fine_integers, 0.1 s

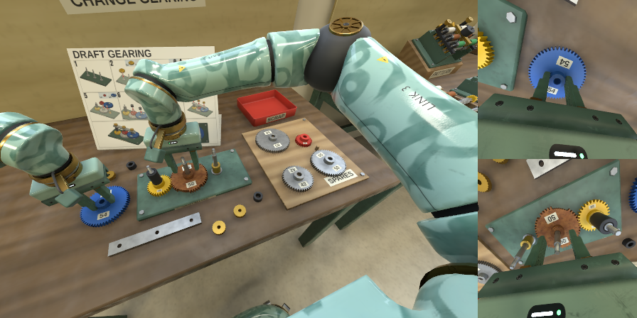R 530 7 63, -1 -1 -100, 16 99 -1, 45. L 529 228 16, 1 0 -100, -18 98 0, 29. Base. Camera 218 -27 412, 62 -23 -75, -35 -94 0
52988,659,6277,-2552,-31210,93,4522,52906,22821,1645,-2893,31215,-34,2934,0,0,0

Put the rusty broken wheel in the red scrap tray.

52920,608,4011,-2558,-31227,67,4522,52832,22814,1593,-2882,31248,-37,1743,2,-1,0
